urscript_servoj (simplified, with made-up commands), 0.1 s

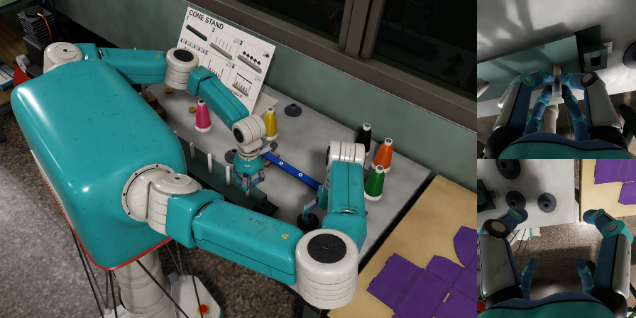R joints 69 92 -69 120 -82 81 -6, 372 -394 234, -1 0 -100, -65 -76 1, 95, tips 0 -56 123, 53 0 123, 0 53 123, -53 0 123. L joints 78 4 -80 78 -104 83 41, 362 -84 90, -1 1 -100, 67 -75 -2, 15, tips 0 14 122, 13 0 122, 0 -14 123, -14 0 123. Torso joints 503. Base. Camera -171 -786 1116, 40 56 -72, 81 -59 -1
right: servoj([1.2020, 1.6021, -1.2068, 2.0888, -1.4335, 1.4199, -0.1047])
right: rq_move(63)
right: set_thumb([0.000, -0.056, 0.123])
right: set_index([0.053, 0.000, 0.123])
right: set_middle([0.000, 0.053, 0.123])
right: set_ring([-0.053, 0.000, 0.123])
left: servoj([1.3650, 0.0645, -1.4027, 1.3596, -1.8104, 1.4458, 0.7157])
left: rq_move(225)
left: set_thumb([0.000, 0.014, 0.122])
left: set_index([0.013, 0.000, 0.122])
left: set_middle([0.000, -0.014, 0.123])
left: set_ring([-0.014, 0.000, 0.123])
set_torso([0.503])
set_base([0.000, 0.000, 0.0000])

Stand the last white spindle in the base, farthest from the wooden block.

right: servoj([1.1060, 1.5365, -1.2492, 2.1095, -1.5551, 1.3159, -0.0906])
right: rq_move(94)
right: set_thumb([0.000, -0.050, 0.123])
right: set_index([0.042, 0.000, 0.123])
right: set_middle([0.000, 0.042, 0.123])
right: set_ring([-0.042, 0.000, 0.123])
left: servoj([1.3982, 0.0780, -1.3732, 1.3858, -1.7823, 1.4776, 0.7279])
left: rq_move(147)
left: set_thumb([0.000, 0.036, 0.123])
left: set_index([0.036, 0.000, 0.123])
left: set_middle([0.000, -0.036, 0.123])
left: set_ring([-0.036, 0.000, 0.123])
set_base([0.000, 0.000, -0.0003])
